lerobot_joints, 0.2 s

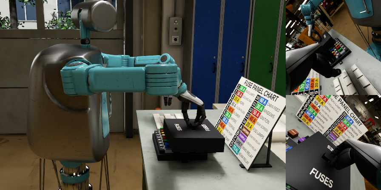R joints 104 35 -99 121 -125 81 -90, 482 -104 155, 0 0 -100, 100 1 0, 11, tips 15 34 124, 21 60 126, 4 61 125. L joints 71 65 -62 107 115 -71 -55, 425 233 148, 0 -9 -100, -1 100 -9, 35, tips 15 -22 124, 21 -71 125, 5 -72 125. Torso joints 317. Base. Camera 219 -1284 559, 6 97 -24, 100 -6 1
{"right_j1.pos": 104.2, "right_j2.pos": 35.3, "right_j3.pos": -99.5, "right_j4.pos": 120.6, "right_j5.pos": -124.7, "right_j6.pos": 80.6, "right_j7.pos": -90.2, "right_grip.pos": 12, "right_thumb_x.pos": 14.8, "right_thumb_y.pos": 33.7, "right_thumb_z.pos": 124.5, "right_index_x.pos": 21.3, "right_index_y.pos": 59.5, "right_index_z.pos": 126.2, "right_middle_x.pos": 3.9, "right_middle_y.pos": 60.6, "right_middle_z.pos": 124.9, "left_j1.pos": 71.2, "left_j2.pos": 65.2, "left_j3.pos": -62.2, "left_j4.pos": 106.6, "left_j5.pos": 114.5, "left_j6.pos": -71.0, "left_j7.pos": -54.8, "left_grip.pos": 36, "left_thumb_x.pos": 14.9, "left_thumb_y.pos": -22.1, "left_thumb_z.pos": 124.5, "left_index_x.pos": 21.4, "left_index_y.pos": -71.4, "left_index_z.pos": 125.2, "left_middle_x.pos": 4.5, "left_middle_y.pos": -71.9, "left_middle_z.pos": 125.0, "t1.pos": 317.3, "forward.pos": 0.0, "left.pos": 0.0, "turn_left.pos": 0.0}

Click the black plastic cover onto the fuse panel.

{"right_j1.pos": 103.5, "right_j2.pos": 24.6, "right_j3.pos": -98.5, "right_j4.pos": 114.8, "right_j5.pos": -124.0, "right_j6.pos": 83.1, "right_j7.pos": -86.2, "right_grip.pos": 0, "right_thumb_x.pos": 16.2, "right_thumb_y.pos": 45.4, "right_thumb_z.pos": 121.2, "right_index_x.pos": 20.5, "right_index_y.pos": 49.6, "right_index_z.pos": 123.0, "right_middle_x.pos": 4.1, "right_middle_y.pos": 57.5, "right_middle_z.pos": 123.6, "left_j1.pos": 71.1, "left_j2.pos": 65.2, "left_j3.pos": -62.2, "left_j4.pos": 106.5, "left_j5.pos": 114.5, "left_j6.pos": -70.9, "left_j7.pos": -54.9, "left_grip.pos": 36, "left_thumb_x.pos": 14.9, "left_thumb_y.pos": -22.4, "left_thumb_z.pos": 124.5, "left_index_x.pos": 21.4, "left_index_y.pos": -71.4, "left_index_z.pos": 125.2, "left_middle_x.pos": 4.5, "left_middle_y.pos": -72.0, "left_middle_z.pos": 125.0, "t1.pos": 317.5, "forward.pos": 0.0, "left.pos": 0.1, "turn_left.pos": 0.0}
